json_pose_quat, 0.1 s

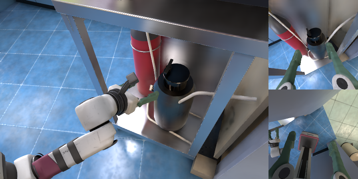R 543 24 902, 0 0 -100, 0 -100 0, 100. L 366 378 597, 74 43 -51, 50 -86 0, 75. Camera 264 43 1085, 13 57 -81, 94 -33 -9
{"right": {"position": [0.543, 0.024, 0.902], "rotation": [0.000, 1.000, 0.000, 0.000], "gripper": 0.100}, "left": {"position": [0.366, 0.378, 0.597], "rotation": [0.128, -0.840, -0.228, -0.476], "gripper": 0.075}}

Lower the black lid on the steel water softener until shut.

{"left": {"position": [0.366, 0.377, 0.598], "gripper": 0.100}}
